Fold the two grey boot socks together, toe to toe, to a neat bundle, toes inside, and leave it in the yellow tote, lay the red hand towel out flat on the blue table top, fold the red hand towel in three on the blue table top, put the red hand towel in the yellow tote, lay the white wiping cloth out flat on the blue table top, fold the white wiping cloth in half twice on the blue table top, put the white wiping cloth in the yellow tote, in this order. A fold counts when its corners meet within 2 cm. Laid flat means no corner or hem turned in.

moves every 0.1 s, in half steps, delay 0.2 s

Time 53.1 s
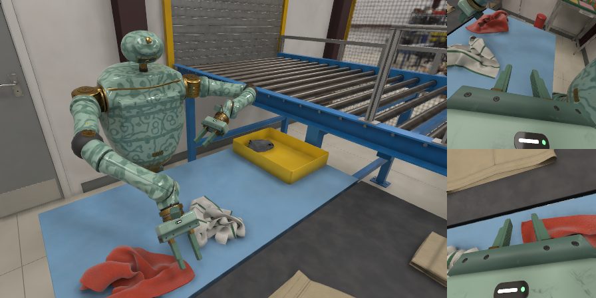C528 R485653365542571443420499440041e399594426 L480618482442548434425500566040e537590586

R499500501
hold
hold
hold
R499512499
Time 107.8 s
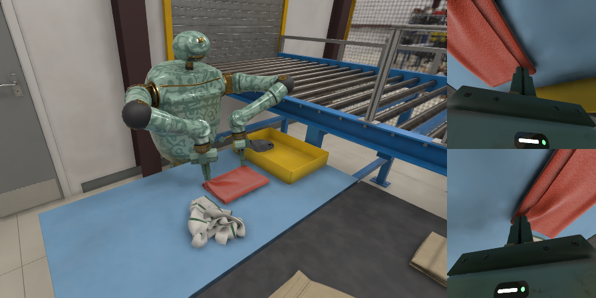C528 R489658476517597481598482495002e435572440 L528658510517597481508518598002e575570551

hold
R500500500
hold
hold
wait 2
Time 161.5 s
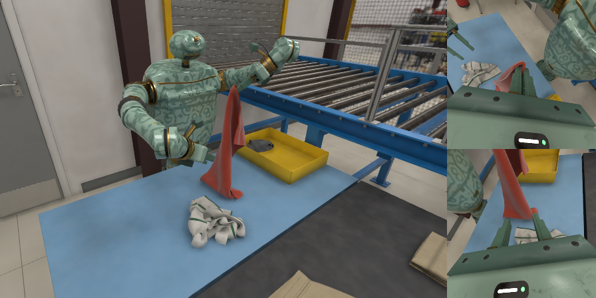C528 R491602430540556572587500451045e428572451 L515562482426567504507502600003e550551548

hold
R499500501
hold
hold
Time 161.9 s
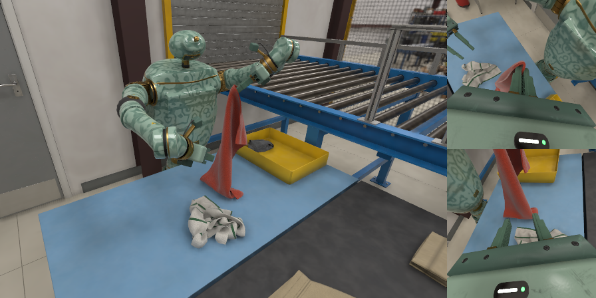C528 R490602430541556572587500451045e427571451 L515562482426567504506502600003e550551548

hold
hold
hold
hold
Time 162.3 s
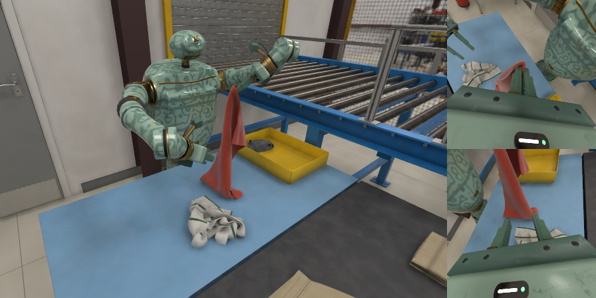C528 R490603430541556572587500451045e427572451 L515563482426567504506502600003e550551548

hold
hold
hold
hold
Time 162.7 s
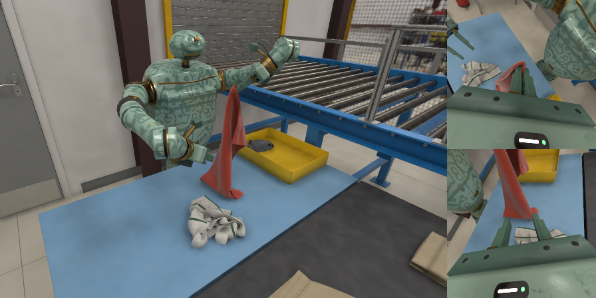C528 R490603430540556572587500451045e427572451 L515563482426567504506502600003e550551548

hold
hold
hold
hold
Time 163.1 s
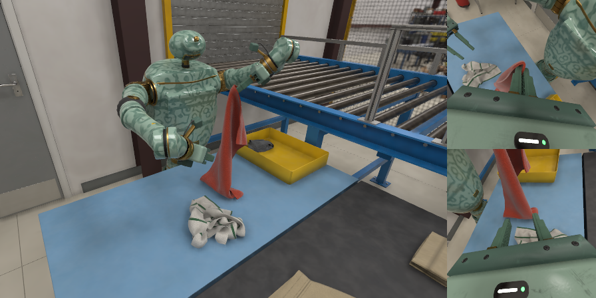C528 R490603430540556572587500451045e427572451 L515563482426567504506502600003e550551548

hold
hold
hold
hold
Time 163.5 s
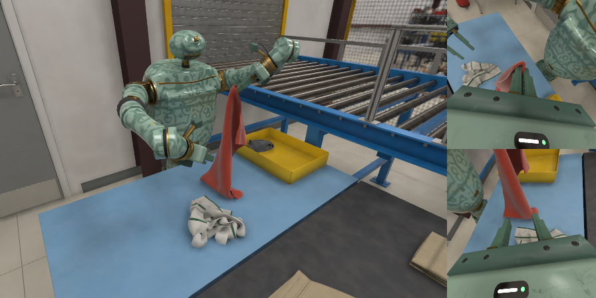C528 R490603430540556572587500451045e427572451 L515563482426567504506502600003e550551548

hold
hold
hold
hold
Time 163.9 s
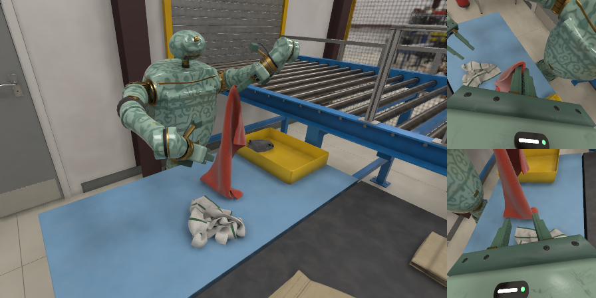C528 R490603430541556572587500451045e427572451 L515563482426567504506502600003e550551548

hold
hold
hold
R516496520500500500497
R535494544
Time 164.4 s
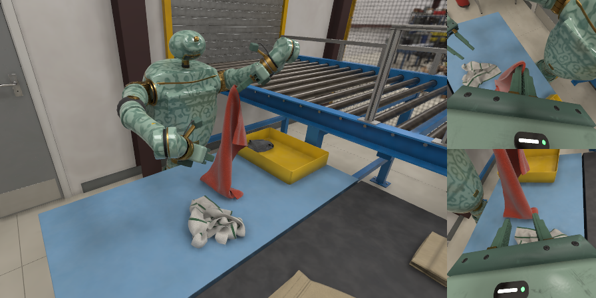C528 R490603430541556572587500451045e427572451 L515563482426567504506502600003e550551548

R546490556499500501500
R551490561499500501497
R554490564
R551490561e506492503
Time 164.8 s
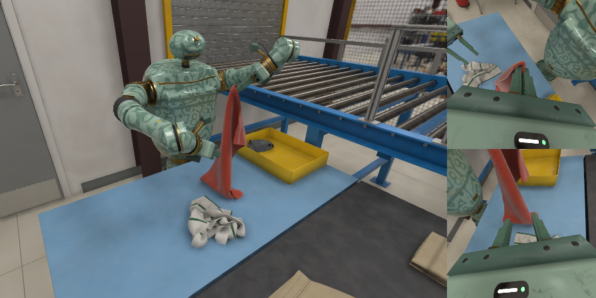C528 R497602438540557572588501452042e424571450 L515562482426567504506502600003e550551548

R545492554
R535492544
R520496525
hold
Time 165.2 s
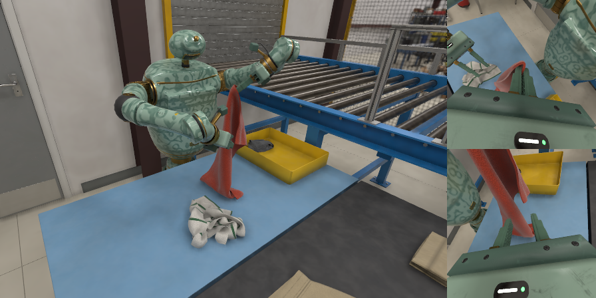C528 R508600451539557572588501452039e426569451 L515562482426567504507502600003e550551548

hold
hold
hold
hold
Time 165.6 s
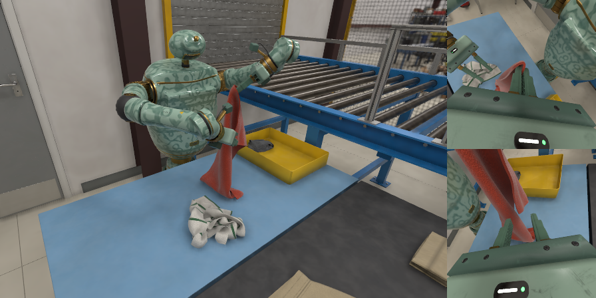C528 R511600454540557572587501452039e427569451 L515563482426567504506502600003e550551548

hold
hold
hold
hold
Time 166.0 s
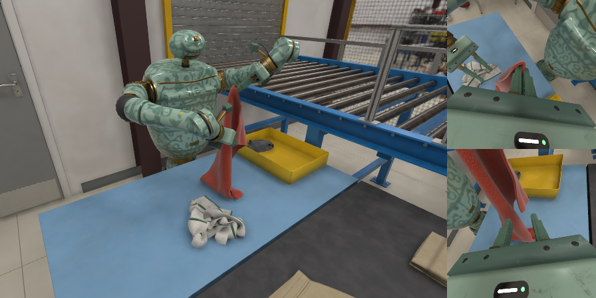C528 R511600454540557572587501452039e427570451 L515563482426567504506502600003e550551548

hold
hold
hold
hold
hold
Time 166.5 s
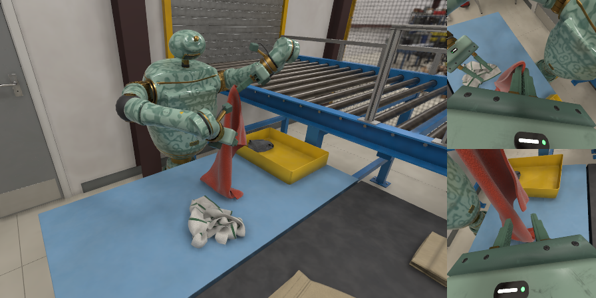C528 R511600454540557572587501452039e427570451 L515563482426567504506502600003e550551548

hold
hold
hold
R506506516
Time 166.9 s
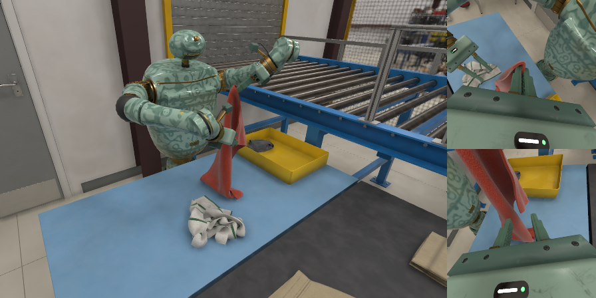C528 R511600454540557572587501452039e427570451 L515563482426567504506502600003e550551548

R516512532
R521514540
R524514543
R520514539
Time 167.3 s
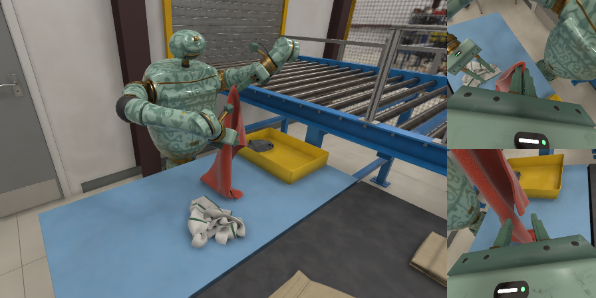C528 R513601457540557572587501452039e427570451 L515563482426567504506502600003e550551548

R516512532
R509506519499500499500
hold
hold
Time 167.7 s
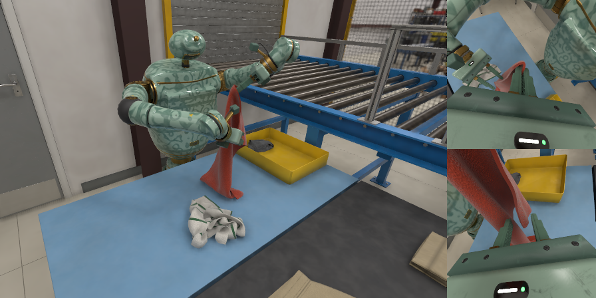C528 R517604465539557572587501452039e428572451 L515563482426567504506502600003e550551548

R499498501500500500480
R499498501
hold
hold
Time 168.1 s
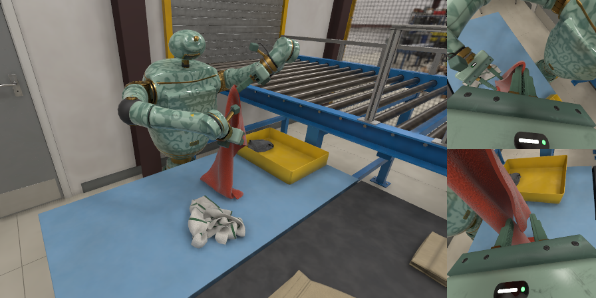C528 R518605466540557572587500452020e428573451 L515563482426567504506502600003e550551548

R499498501500500500481
hold
hold
hold
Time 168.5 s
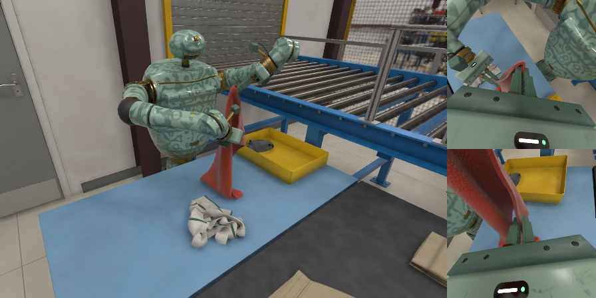C528 R518605466540557572588500452003e428572451 L515563482426567504506502600003e550551548

R500500500
hold
hold
hold
hold
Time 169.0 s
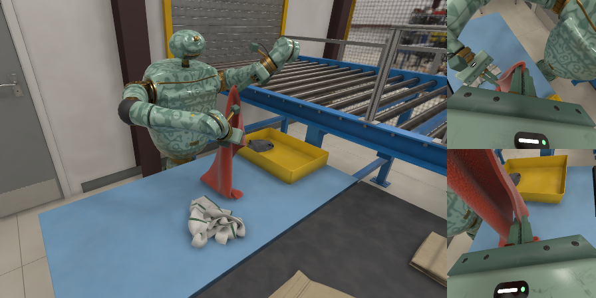C528 R518605466540557572588500452003e428573451 L515563482426567504506502600003e550551548

hold
hold
R497492503499502501500 L501494504501500499500
R494484503494502503500 L503488509502498496500
R493472504491504503500 L502482511500494492500
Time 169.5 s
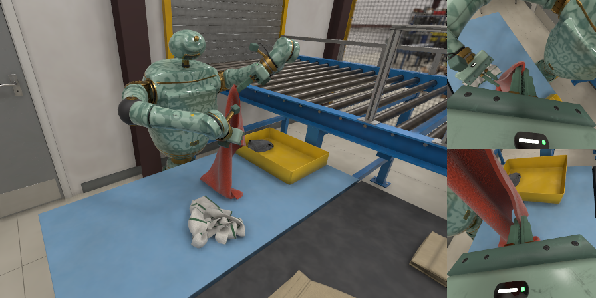C528 R518605466540557572588500452003e428573451 L515563482426567504506502600003e550551548

R491462505490506504500 L506474516499492487500
R487452507486506505500 L509468519501490483500
R483444508481508506500e476444506 L512464522501486480500
R480434508480512508500e474432510 L515458525499482479500
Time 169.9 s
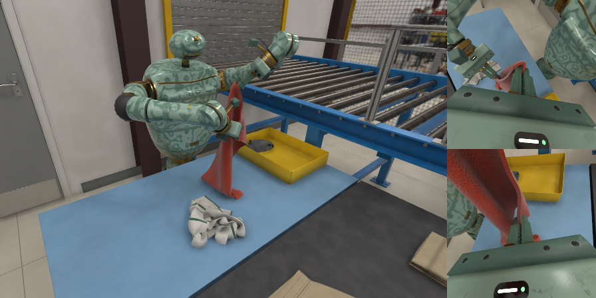C528 R517599466540562567586499449003e425568451 L516559484430571501502501600003e551548550

R477422508476514509500e471432516 L519454529500480476500
R474410510470516509500e471422524 L521450535498476472500
R471404513469518507500 L524448538496470469500
R468398513466520507500 L525450539494468467500
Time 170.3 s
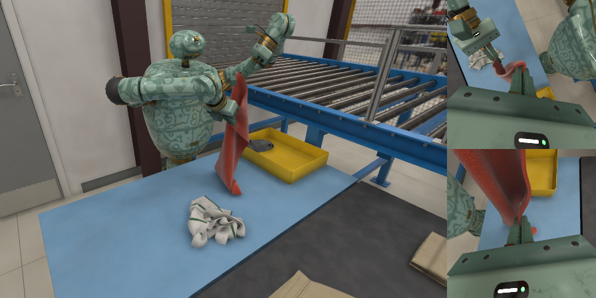C528 R512584468542574553581496442003e419554453 L520550489443582493489501599003e551539557

R467398514464522509500 L527454541491466467500
R468400516464522506500 L528460539489464467500
R468404516466522504500 L530466538488466470500
R470414514467522503500 L527472535488468473500
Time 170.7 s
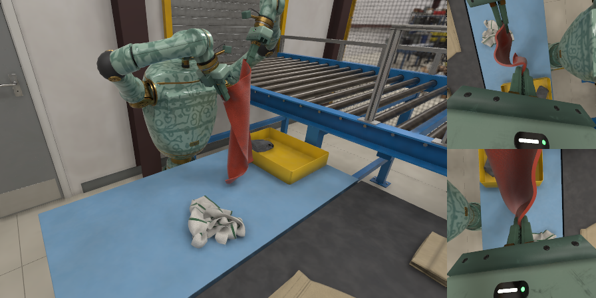C528 R505562471543587526572484433003e413536461 L526539498469592478467511594003e551528570

R474424513469520502500 L523478531485470475500
R478434512473516500500e496464537 L519484526487474480500
R481444512476514500500e502480523 L516486523488478484500
R484456509482512501500e505486517 L513490517488482487500
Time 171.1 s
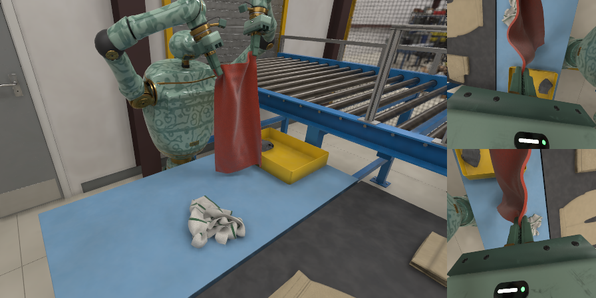C528 R499543474543590496561468428003e409522473 L532533505496593464449530581003e552523582

R488464508486510499500e505488514 L511494515490486490500
R491474505489508500500e503492509 L507496513495490491500
R493484504492504500500e501496504 L504498507495494494500
R497492503496502498500 L503498503
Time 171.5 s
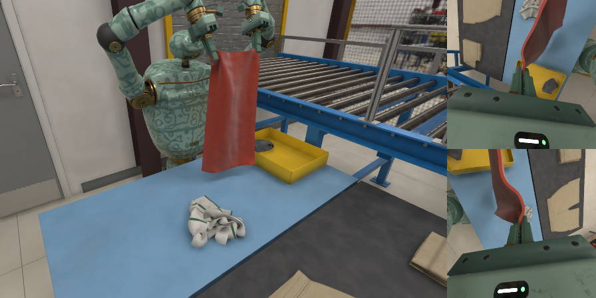C528 R495533476541589479555458428003e410518478 L535531509511589456442542570003e553522589

hold
hold
hold
hold
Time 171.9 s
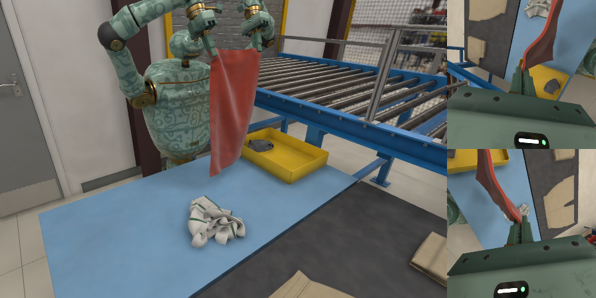C528 R495531477541588475553455428003e410517478 L536531510515588454441545567003e554522590

hold
L497498500
hold
hold
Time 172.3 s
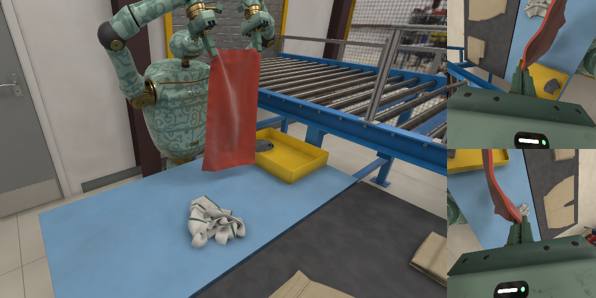C528 R495531477541588475553455428003e410517478 L536531510515588454441545567003e554522590

hold
L499500501
hold
hold
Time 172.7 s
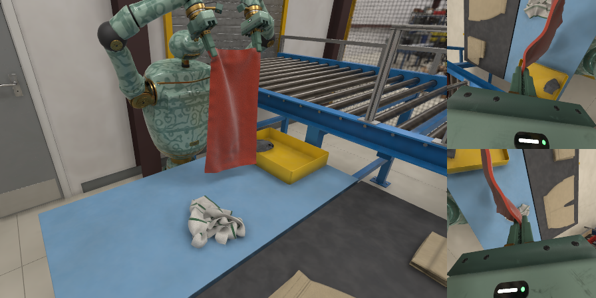C528 R495531477541588475553455428003e410518478 L536531510515588454441545567003e553522590

hold
L500498500500498500500
hold
hold
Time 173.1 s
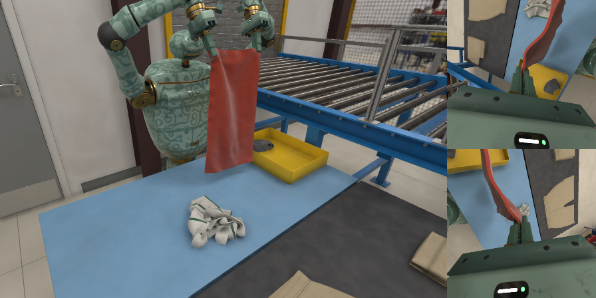C528 R495531477541588475553455428003e410518478 L536531510515588454441545567003e554522590

hold
hold
hold
hold
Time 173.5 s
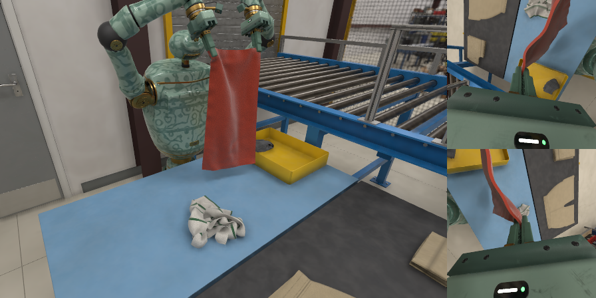C528 R495531477541588475553455428003e410518478 L536531510515588455441545567003e553522590

hold
hold
hold
hold
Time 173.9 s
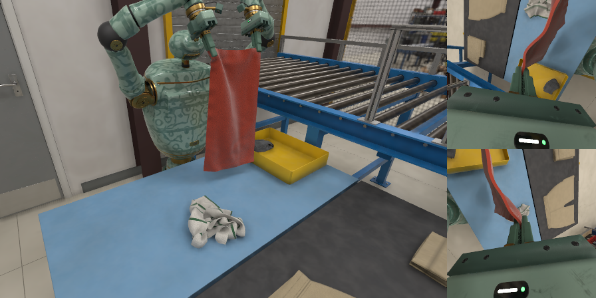C528 R495531477541588475553455428003e410518478 L536531510515588455441545567003e553522590

hold
hold
hold
hold
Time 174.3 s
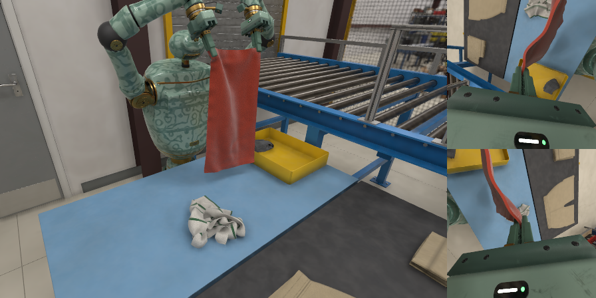C528 R495531477541588475553455428003e410518478 L536531510515588455441545567003e553522590

hold
hold
hold
hold
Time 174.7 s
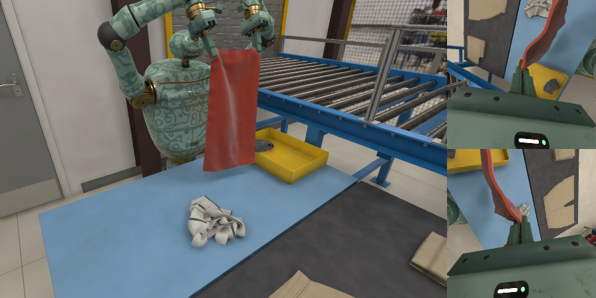C528 R495531477541588475553455428003e410518478 L536531510515588455441545567003e553522590

hold
hold
hold
hold
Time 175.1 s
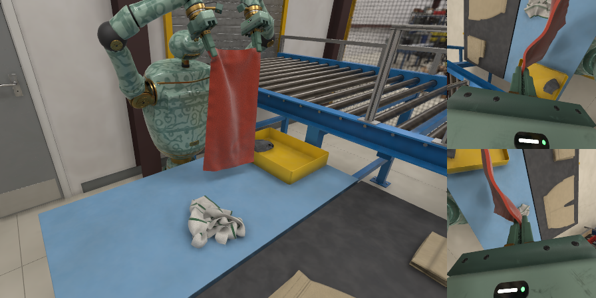C528 R495531477541588475553455428003e410518478 L536531510515588455441545567003e553522590

hold
hold
hold
hold
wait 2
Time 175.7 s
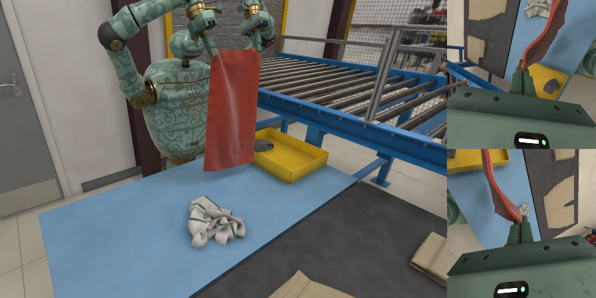C528 R495531477541588475553455428003e410518478 L536531510515588455441545567003e553522590

hold
R503500494499500499500 L503500497499500499500
R509502489497500497500e507508490 L507502490497500497500
R515502481494500497500e513514485 L515504481496500496500
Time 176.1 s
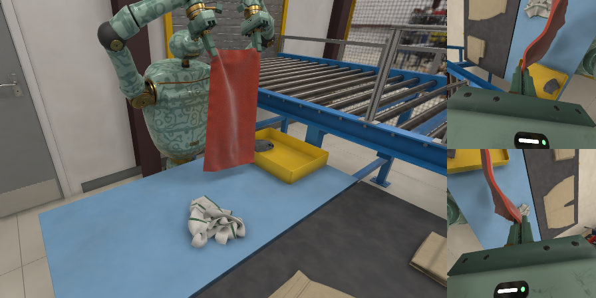C528 R495531477541588475553455428003e410518478 L536531510515588455441545567003e553522590

R521504472492500494500e513514485 L522504474492500494500
R528506466489502491500 L530506464490498493500
R533506459488502490500 L536506459489498491500
R540508449488500490500 L542508451485498490500
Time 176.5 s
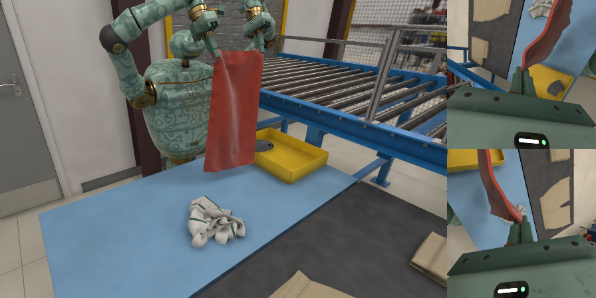C528 R498532472543586472551451430003e412520476 L539532506518586452442549566003e554523588

R549510441485500487500 L547510442482498487500
R555512433482502484500 L558512433481498485500
R559512426481502482500 L562514426479498484500
R567512416480502481500 L568514418478498482500
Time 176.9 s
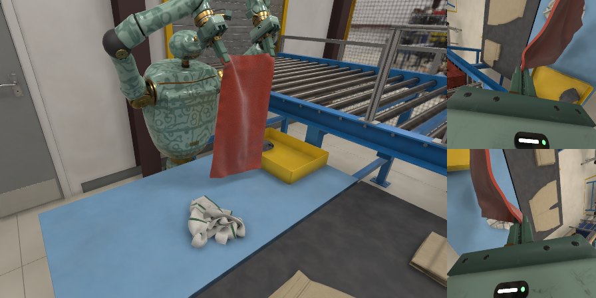C528 R507534461549579464546441434003e416523472 L548534495525579444446559559003e557527584

R571514409475502479500 L574516409475496482500
R573516408474500478500 L577518407474496481500
R574514409477500478500 L576516411474498481500
R567512416478502479500 L570512416475498482500
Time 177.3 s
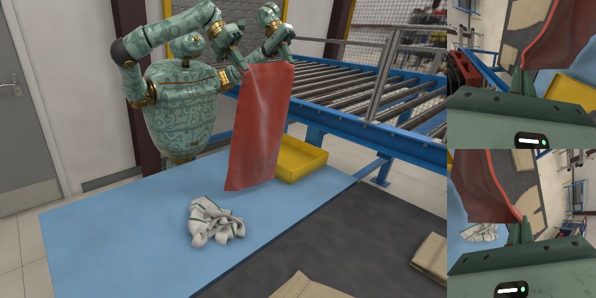C528 R522537442558565451536426444003e423530467 L564537477535566433453574548003e559533576

R562510426478502482500 L564512425477498484500
R555508433481502482500 L556510434479498484500
R549508441484500485500 L549508441481498485500
R540506449485500487500 L542506448483498488500
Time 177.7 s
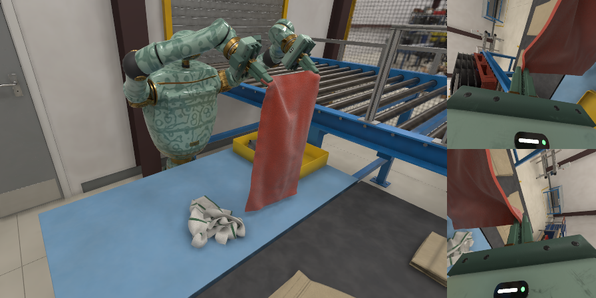C528 R537541423565548441525413457003e434539464 L580541458543549424462586534003e560543566

R536504456486500488500 L536506456486498491500
R528502466490502490500 L528504466489500491500
R522502474492502491500 L522502474490500493500
R515500484 L515500484493500495500
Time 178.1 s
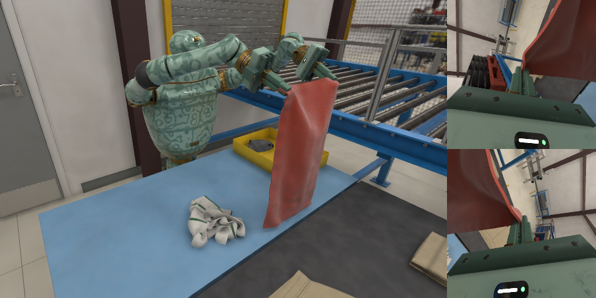C528 R546543411569536436517407466003e442546464 L589544446548536420469592523003e558549557

R508498488496500496500 L507500490
L503498497497498497500
R500498500 L500498500
hold
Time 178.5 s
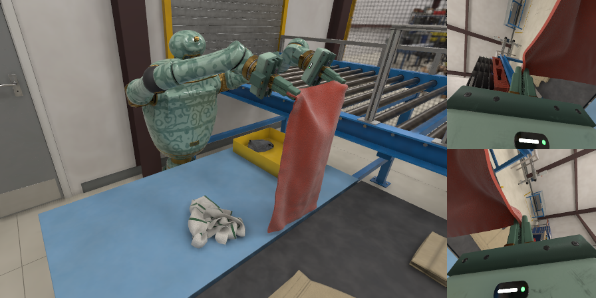C528 R550544406569530435512406470003e447549465 L593545441549531418473594519003e556552553

hold
hold
hold
R500496503 L499496501
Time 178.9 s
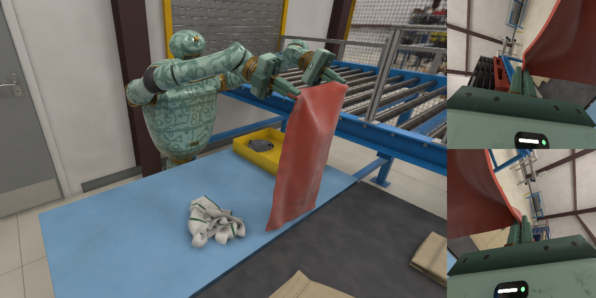C528 R550544406570530434512405470003e447550465 L593545441550530419473595518003e556552553

hold
hold
hold
hold
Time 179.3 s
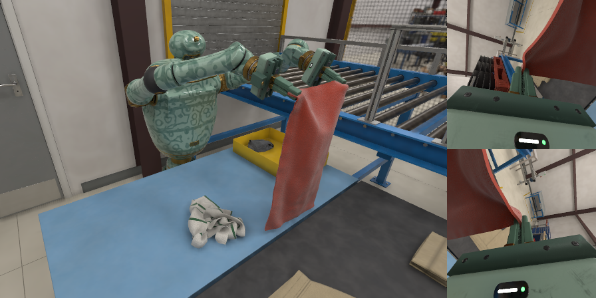C528 R550544406570530435512405470003e447549465 L593544441550530419473595518003e556552553

R493500507501500501500 L495502507501502501500
R487506515 L490506515
R481512523503500503500 L482510525503500503500
R475518529505500506500 L476518530507500505500
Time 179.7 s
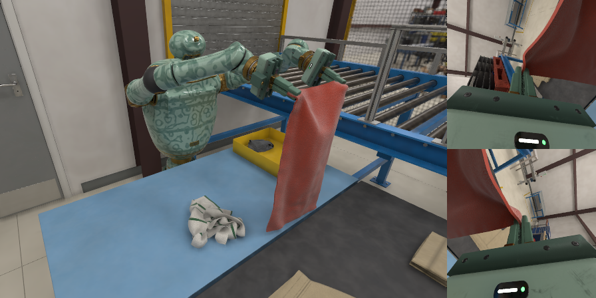C528 R550544406569530435512406469003e446549465 L593545441549530419473594519003e556552554

R469526537508498509500 L470526538510500507500
R463532545511498509500e452484487 L464532547511500509500
R455542555512498510500 L457540554514502509500
R450550560514498512500 L451548562515502510500
